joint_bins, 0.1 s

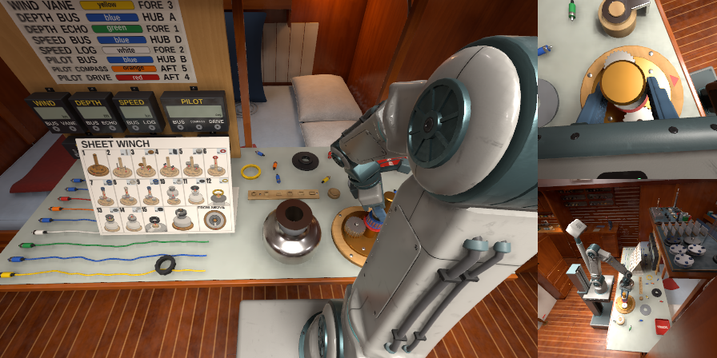R joints 7 4 1 134 -43 56 -53, 353 -159 146, -14 -56 -82, -97 25 -1, 45. Torso joints 556. Base. Head -1 47. Camera 3 149 647, 68 -1 -73, -1 -100 0

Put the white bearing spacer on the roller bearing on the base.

128 130 128 129 127 126 130 80 128 128 128 128 128 128
